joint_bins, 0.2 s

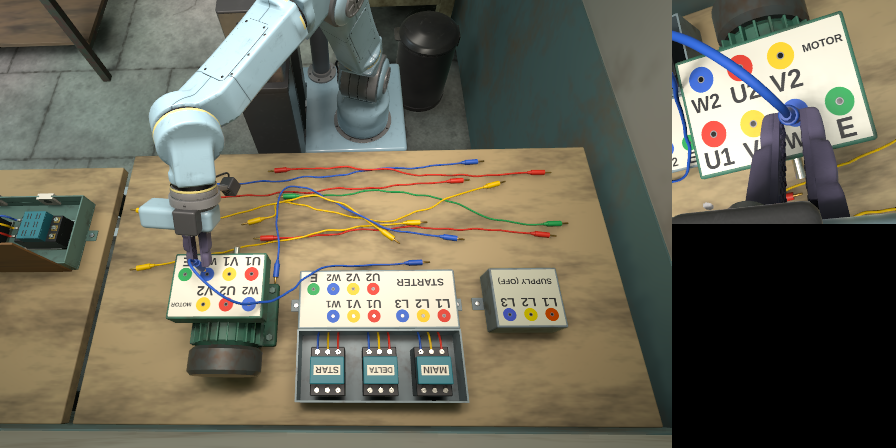R joints 108 20 -19 78 18 56 -58, -212 -553 202, -7 -65 -75, -99 10 1, 10. Torso joints 292. Base. Camera 13 -753 779, -3 40 -92, 100 -1 -4

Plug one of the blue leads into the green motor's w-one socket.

128 129 128 128 129 126 128 0 128 128 128 128
